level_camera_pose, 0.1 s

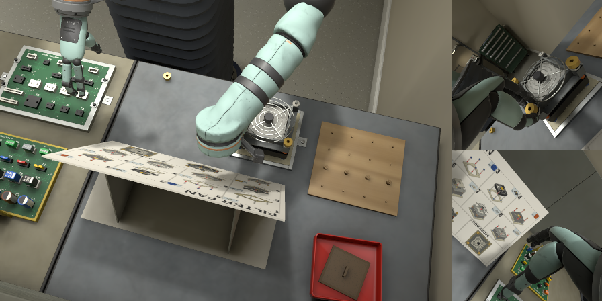R -263 689 461, 0 100 0, -25 0 -97, 81, tips 13 -10 103, 18 89 104, 3 90 105. L 30 836 405, -1 100 0, -34 0 -94, 13, tips 11 -25 104, 20 -51 105, 5 -51 106. Base. Camera 933, 0 92 39, 100 0 0
R434672365500600500475500403081t500500500i500500500m500500500 L508709351499600500466500406013t500500500i500500500m500500500 B500500500

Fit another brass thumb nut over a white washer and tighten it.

L508709351501600500429501429013t500501500i500499500m500499500
